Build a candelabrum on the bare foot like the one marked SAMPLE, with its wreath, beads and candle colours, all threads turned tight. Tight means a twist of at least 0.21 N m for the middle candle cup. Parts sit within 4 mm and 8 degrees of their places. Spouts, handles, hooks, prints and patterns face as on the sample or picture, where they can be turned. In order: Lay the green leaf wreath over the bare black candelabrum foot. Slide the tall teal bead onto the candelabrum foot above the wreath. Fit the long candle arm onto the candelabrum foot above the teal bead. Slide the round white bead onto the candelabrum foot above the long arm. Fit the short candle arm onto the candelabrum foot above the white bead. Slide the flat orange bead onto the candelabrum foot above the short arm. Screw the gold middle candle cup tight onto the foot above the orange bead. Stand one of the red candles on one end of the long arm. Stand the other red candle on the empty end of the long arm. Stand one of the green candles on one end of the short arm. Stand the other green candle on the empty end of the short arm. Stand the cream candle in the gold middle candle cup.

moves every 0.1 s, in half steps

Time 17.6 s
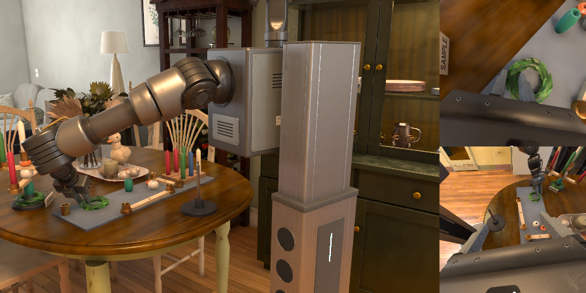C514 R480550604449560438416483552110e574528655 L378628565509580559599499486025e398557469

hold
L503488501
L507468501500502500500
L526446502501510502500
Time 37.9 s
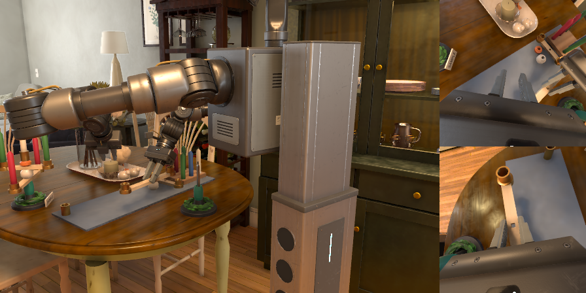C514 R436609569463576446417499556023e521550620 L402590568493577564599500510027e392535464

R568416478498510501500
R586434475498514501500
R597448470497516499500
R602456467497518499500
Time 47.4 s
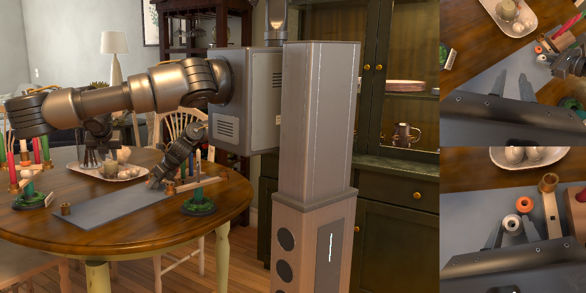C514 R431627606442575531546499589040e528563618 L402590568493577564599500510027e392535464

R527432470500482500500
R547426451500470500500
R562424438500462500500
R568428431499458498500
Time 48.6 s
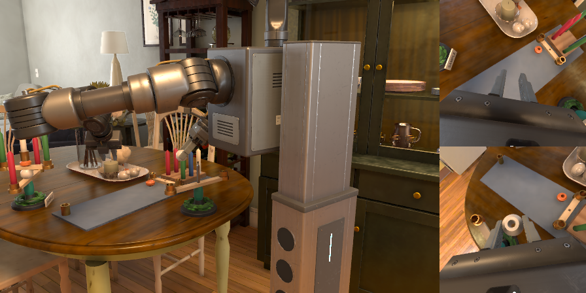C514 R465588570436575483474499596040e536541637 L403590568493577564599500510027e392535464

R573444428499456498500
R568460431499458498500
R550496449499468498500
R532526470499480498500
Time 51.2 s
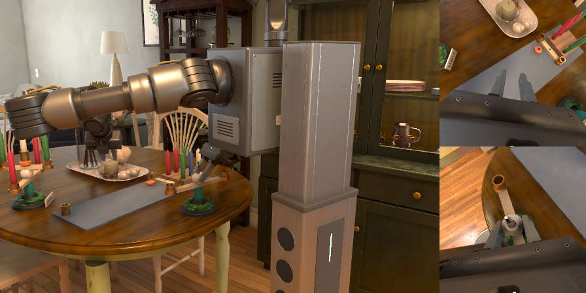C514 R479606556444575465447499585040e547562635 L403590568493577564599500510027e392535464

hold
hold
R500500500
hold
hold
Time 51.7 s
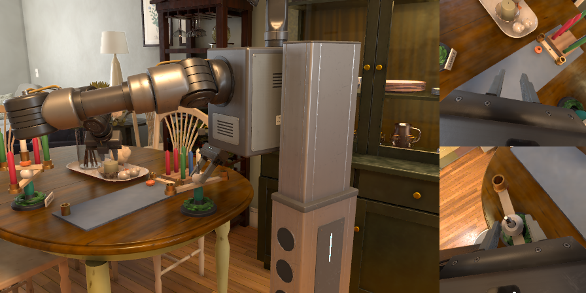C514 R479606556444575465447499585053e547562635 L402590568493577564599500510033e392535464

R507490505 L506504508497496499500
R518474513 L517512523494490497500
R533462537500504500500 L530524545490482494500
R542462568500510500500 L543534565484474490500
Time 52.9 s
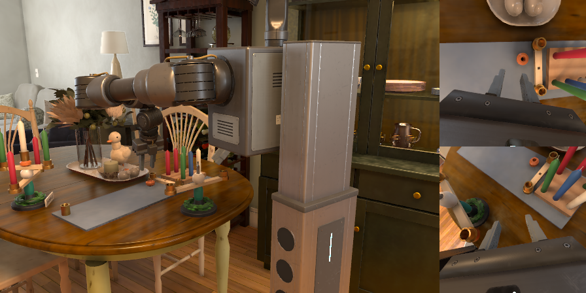C514 R495603605437576486478500597053e588553650 L429610605485595527578495562033e403529536

R512512557500514500500 L560542579478464489500e601482632
R507506526500506500500 L560542579478464489500e609494617
L552540570483470489500e603508597
R499500498 L539536554486476491500
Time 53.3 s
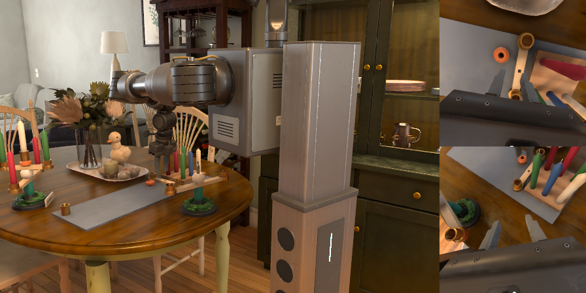C514 R496605611437576488482500598053e594553650 L440618620488599511562499578033e423527559

L524530533493486495500
L511522512
R499500498 L501512502500498500500
hold
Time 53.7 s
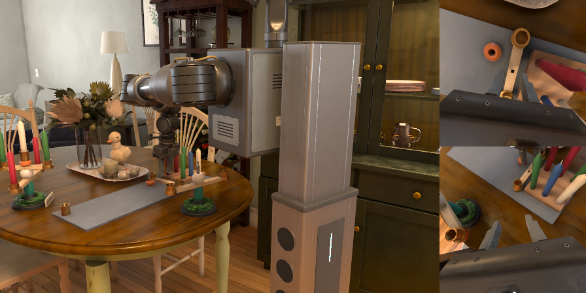C514 R496604610437577488482500598053e593553650 L442622622489599508558500581033e431530564

hold
L500500500
hold
L500502500
L500518500
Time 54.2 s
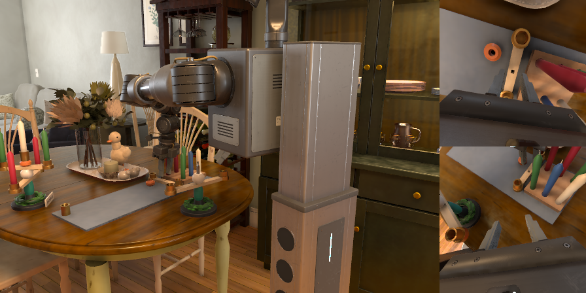C514 R496604610437577488482500598053e593553650 L442622622489599508558500581033e431531564

L499536503499500498500
L499546503
L501542502
L500526500
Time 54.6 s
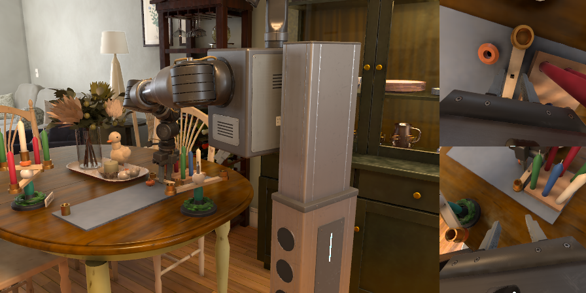C514 R496605610437577488482500598053e593553650 L442630623490599507558500581033e433536565

L500510500
hold
hold
L500500500500500500482
hold
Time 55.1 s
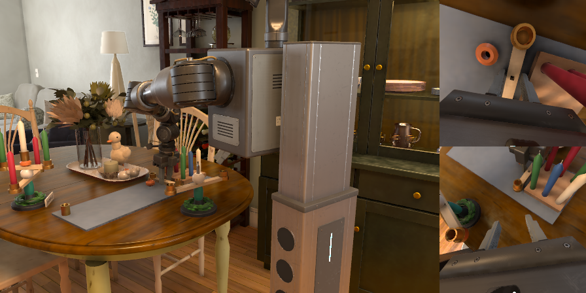C514 R496604610437577488482500598053e593553650 L442631623490599507558500581033e434537565

hold
hold
hold
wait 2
L500498500502500499490
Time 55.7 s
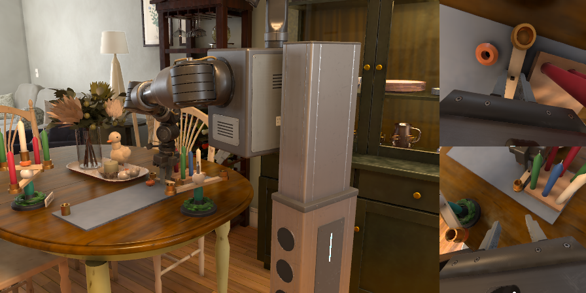C514 R496604610437577488482500598053e593553650 L442631623490599507558500581023e434537565

hold
hold
hold
Re502498499 Le503498501
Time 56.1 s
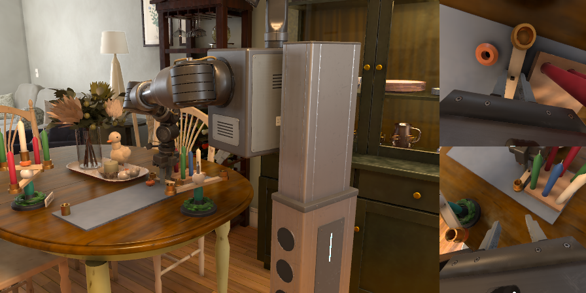C514 R496604610437577488482500598053e593553650 L441631623490599508558499581023e433537565

R500494500 L501494497
R500484500e502484499 L501484497e503482501
R502472499e502472499 L499472498e503470501
R500460500e502460499 L500458500e504458503
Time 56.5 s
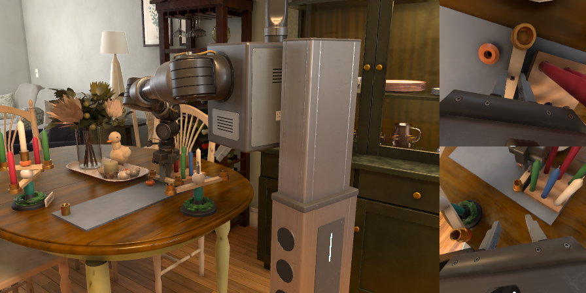C514 R496601611437577488482500598053e594550650 L441627623490599508558500581023e433533565

R502452499e500452500 L502450499e501452502
R500440500e497444504 L500440500e498444501
R499440498e497444504 L500440500e498444501
R499444498e498448501 L500444500e500448500
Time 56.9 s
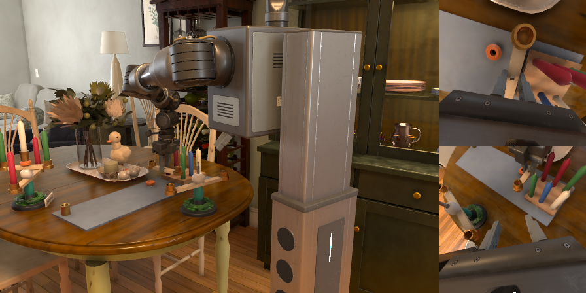C514 R496590610437577488482500598053e593540650 L442616623490599508558499581023e433523565

R499450498e500450500 L502448499e501452502
R500448500e500448500 L500446500e500450500
R500450500e500448500 L502448499e500450500
R500448500e500450500 L499450498e501448502
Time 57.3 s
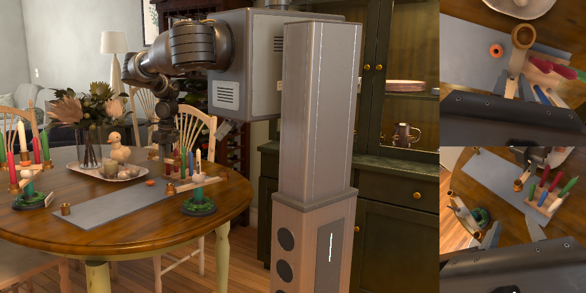C514 R496580610437577488482500598053e593530650 L442606623490599508558499581023e433514565

R500450500e500452500 L499452498e501450502
R500450500e500452500 L500450500e501450502
R502452499e500452500 L500450500e501452502
R502454499e500454500 L500452500e503454501
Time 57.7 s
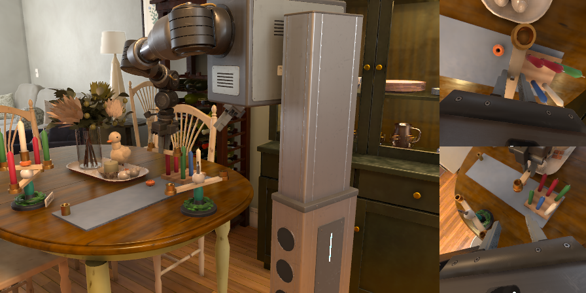C514 R496570610437577488482500598053e593520650 L442597623490599508558500581023e433504565

R500454500e500452500 L500452500e501454502
R500454500e500452500 L502452499e501454502
R499452498e500452500 L502452499e500452500
R500450500e500452500 L499450498e500450500
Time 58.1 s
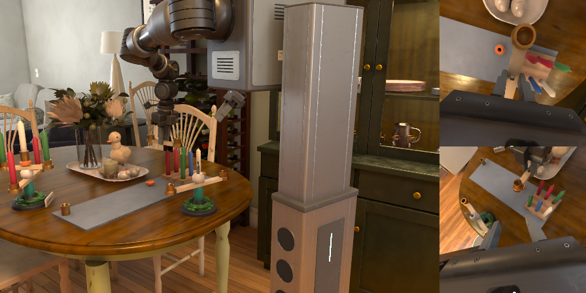C514 R496561610437577488482500598053e593511650 L442588623490599508558499581023e433495565

R500452500e500454500 L499452498e503452501
R500460500e504458498 L500460500e503458501
R501474497e503470496 L502472499e505470502
R502486499 L500486500
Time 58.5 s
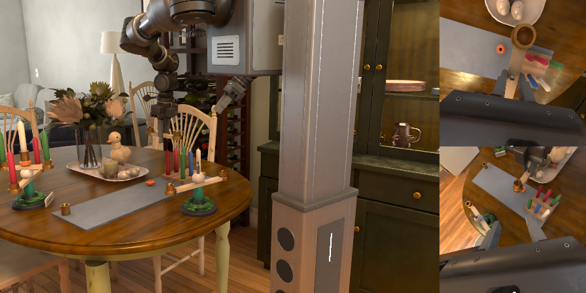C514 R496554610437577488482500598053e594503650 L442581623490599508558500581023e433487565

hold
hold
hold
hold
hold
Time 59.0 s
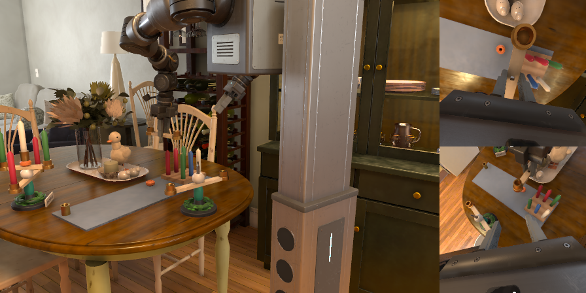C514 R496554611437577488482500598053e594502650 L441581623490599508558499581023e433486565

L510498481500502500500
L523498461500504500500
L538502435500508500500
L549502416498510501500
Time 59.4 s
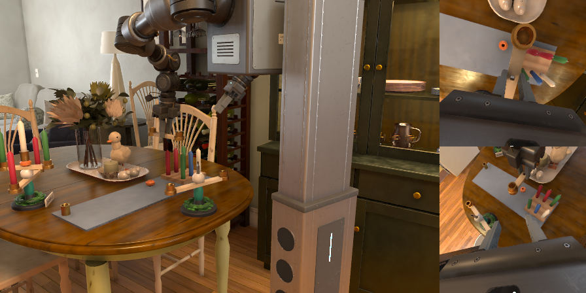C514 R496554611437577488482500598053e594502650 L445581617490599508561499580023e428486561

L558504404498510501500
L561504400500510500500e471506475
R500500500 L563506400500510500500e478490484
L560504399499510498500e488494490
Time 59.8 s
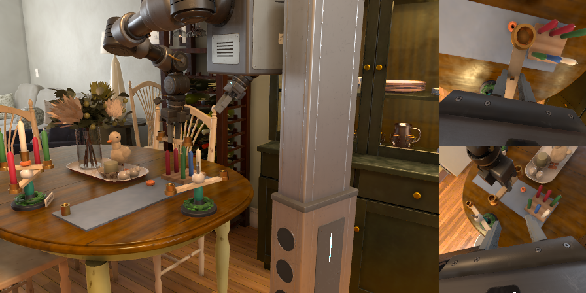C514 R496554610437577488482500598053e594502650 L456582598490599510566500575023e422487556

L560504399497510499500e496498497
L560504399497510499500e509494509
L562506398498510501500e519494519
L561504400500510500500e527502522
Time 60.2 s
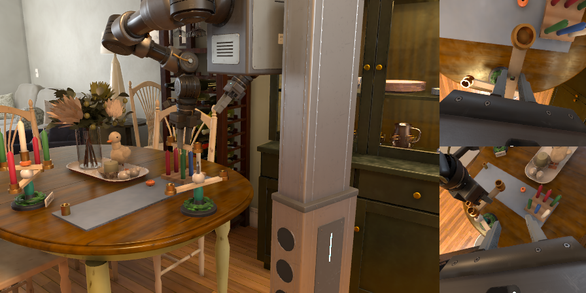C514 R496554610437577488482500598053e594502650 L468583578491599510571500571023e423486557

L562506402500510500500e542502532
L556506408498510501500e552504538
L542510426498508501500
L531516448497506499500
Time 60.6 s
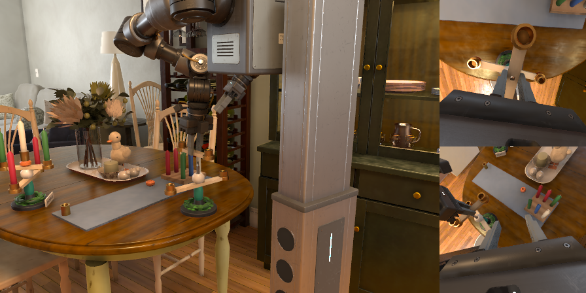C514 R496554610437577488482500598053e594502650 L479584561491599510575500566023e431488563

L516516474
L506514490
hold
hold
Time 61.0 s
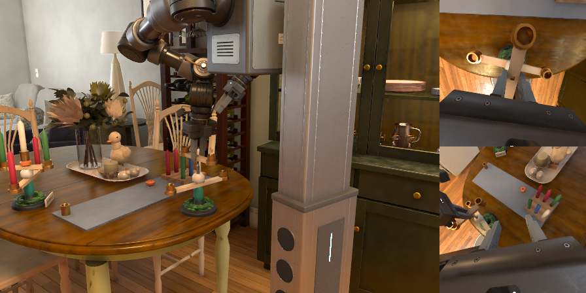C514 R496554610437577488482500598053e594502650 L480587557492599510576500565023e433492563

hold
L501506502
L499514503
L498520501
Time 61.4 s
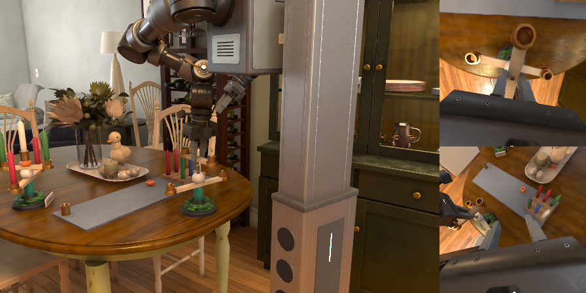C514 R496554610437577488482500598053e594502650 L480589558491599510576500565023e433493563

L499520498
L500520500
L500520500
L500526500
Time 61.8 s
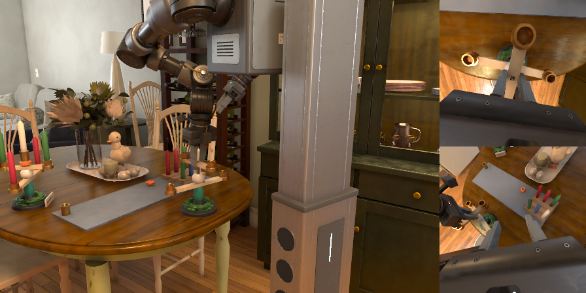C514 R496554610437577488482500598053e594502650 L480593558492599509576500565023e432496561

L500532500
L500532500
L500528500
L500516500
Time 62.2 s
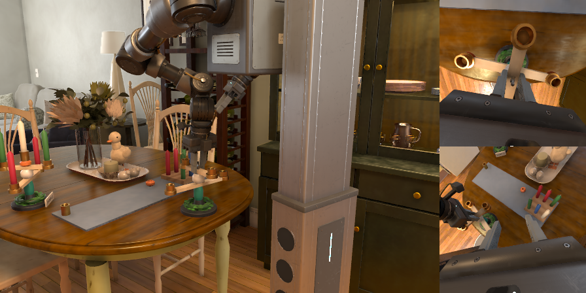C514 R496554610437577488482500598053e594502650 L480599558492599509576500565023e432501559

hold
hold
L500500500501500502530
hold
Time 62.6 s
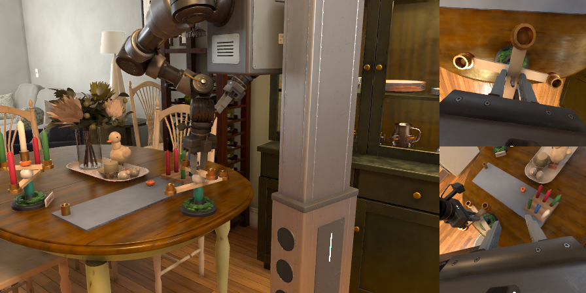C514 R496554610437577488482500598053e594502650 L480600558491599510576500565034e432502559

hold
hold
L499496498
L500478500
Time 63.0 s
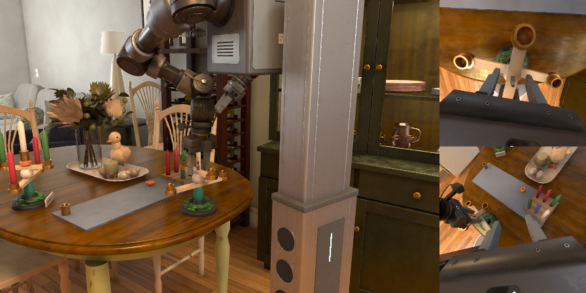C514 R496554610437577488482500598053e594502650 L480599558491599510576501565053e433502559

L496456505502502499500
L479440525505506502500
L455438548512512505500
L434454573516516510500e455440487
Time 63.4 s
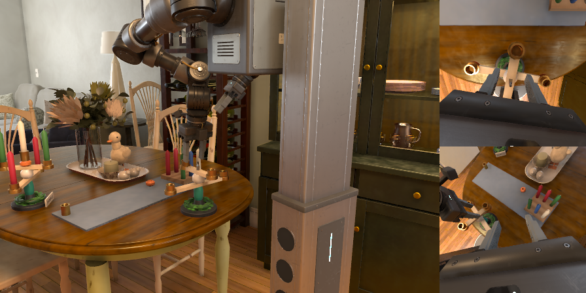C514 R496554610437576488482500598053e594502650 L475588564490598516579499561053e429493560

L421472586521520509500e446450470
L416486594522522511500
L414490595523522510500
L416496594523522510500
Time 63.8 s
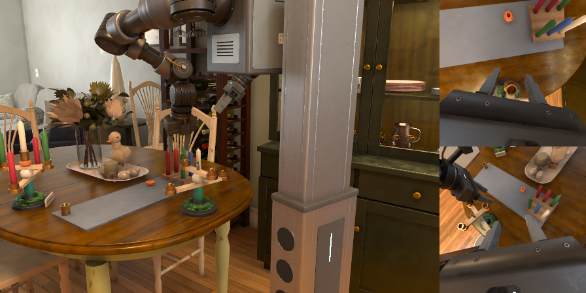C514 R496554611437577488482500598053e594502650 L459585582486594531587497549053e418486553

L416500594523522510500
L418516590522522511500e459506452
L422532588522520511500e468530451
L429554580521518509500e479556452
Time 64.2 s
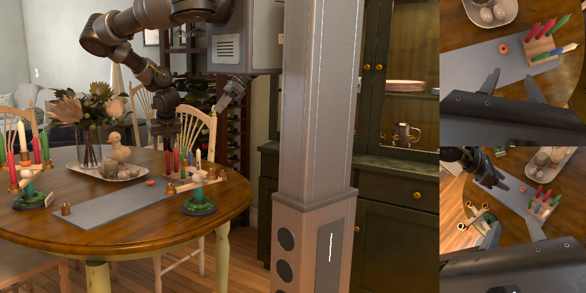C514 R496554610437577488482500598053e594502650 L444589599485588545593498536053e410487544

L436572572520516508500e491578453
L444588561517516507500e507584467
L450596555515514508500e523594475
L454600551515514508500e535594484
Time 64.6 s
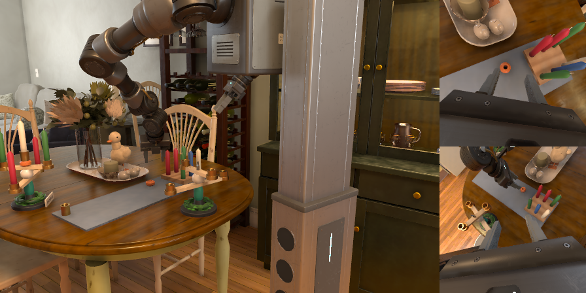C514 R496554610437577488482500598053e594502650 L433606612485582555596499527053e411502537

L459596546514512506500
L471582535511510503500
L483562523508506503500
L494540510
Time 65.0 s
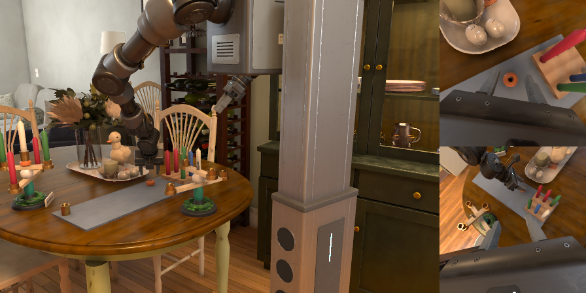C514 R496554611437577488482500598053e594502650 L427620618487578561598501521053e419516537

L501524502
hold
hold
hold
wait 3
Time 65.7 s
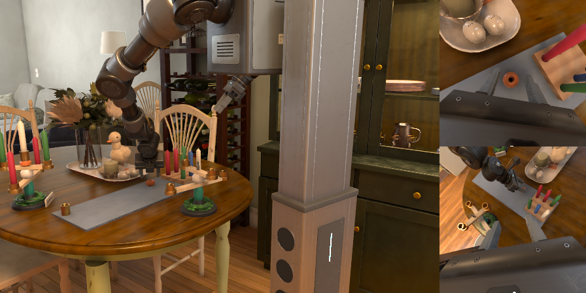C514 R496554610437577488482500598053e594502650 L427622618487577562598500521053e421518538

L503500501
hold
hold
hold
L499516498
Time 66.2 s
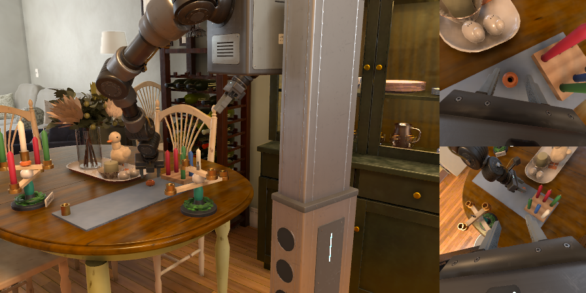C514 R496554610437577488482500598053e594502650 L427622618487577562598500521053e421519538

L497530499499500498500
L500540500
L498534501e529536494
L502524499e519528490
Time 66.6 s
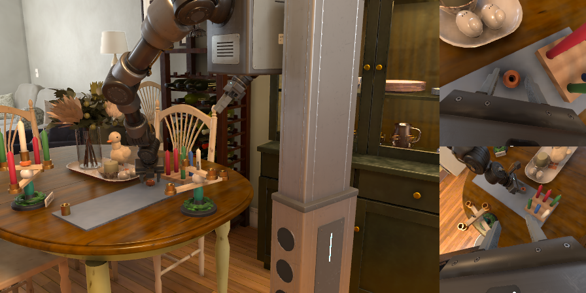C514 R496554611437577488482500598053e594502650 L427628619488578561598499521053e426524538

hold
hold
hold
hold
hold
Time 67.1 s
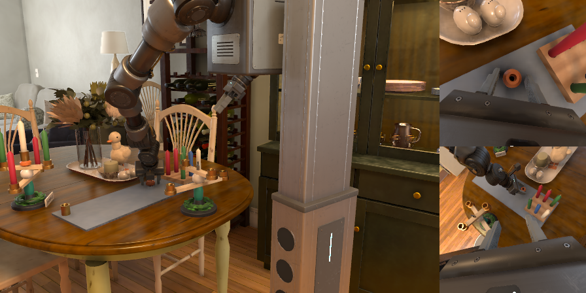C514 R496554611437577488482500598053e594502650 L427630618487578561598500521053e427526537

hold
L497500499
hold
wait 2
L500500500500500500475
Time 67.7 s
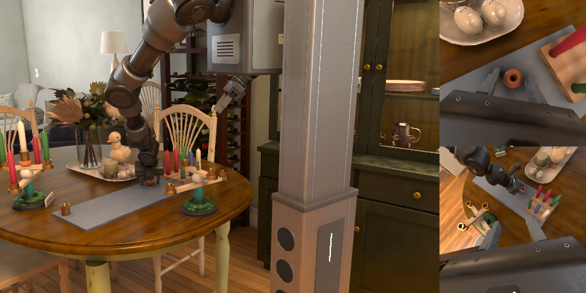C514 R496554610437577488482500598053e594502650 L427630618487578561598500521053e427526537

hold
hold
hold
hold
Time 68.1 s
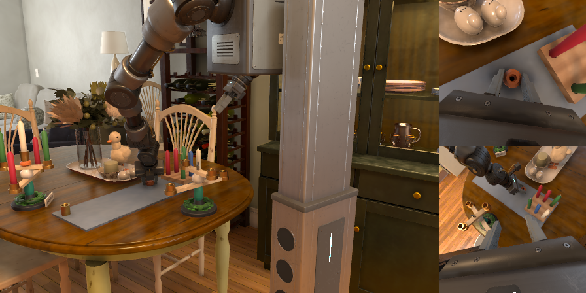C514 R496554610437577488482500598053e594502650 L427630618487578561598500521036e427526537

hold
L502496499
L502478499500500500490
L504454495
L515426485500502500500
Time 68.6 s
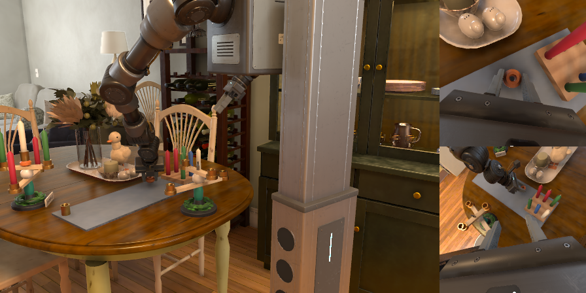C514 R496554611437577488482500598053e594502650 L427624618487578561598500521036e424523536

L527408470500504500500
L538398460500508500500
L543398453500510500500
L548400450500510500500
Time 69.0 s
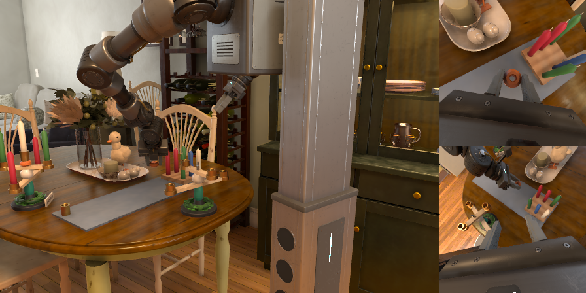C514 R496554610437577488482500598053e594502650 L434605610490578562599500516036e410510530

L553404445500510500500e453438470
L560414437500510500500e463450472
L566428427500512500500e469460471
L574450421499514498500
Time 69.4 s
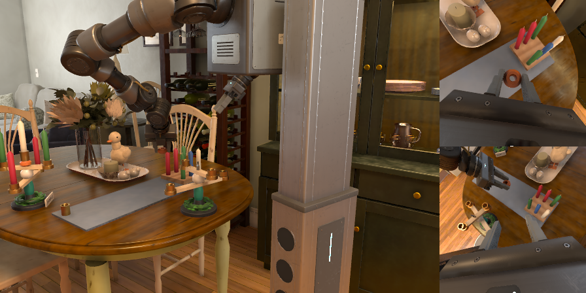C514 R496554611437577488482500598053e594502650 L446589597494577563600500509036e402500524

L580468415499516498500
L582486412500516500500e494534454
L583494409500516500500e501554441
L583494409500516500500e507564435
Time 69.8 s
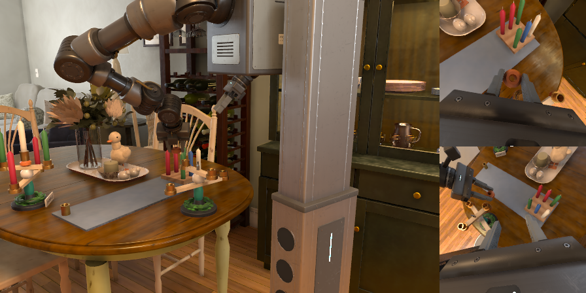C514 R496554611437577488482500598053e594502650 L462586580501578563600500499036e400504516

L583492409500516500500e516572431
L584488411502516499500e528588420
L579488418502514499500e543604405
L562494434500510500500e552602405
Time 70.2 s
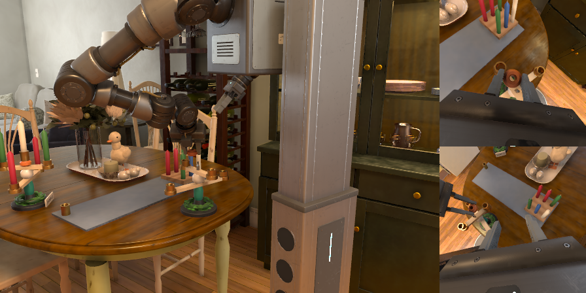C514 R496554610437577488482500598053e594502650 L477584564507578562599500489036e405520502

L542506451501508502500e550582419
L520512474
L507512492
L501508502
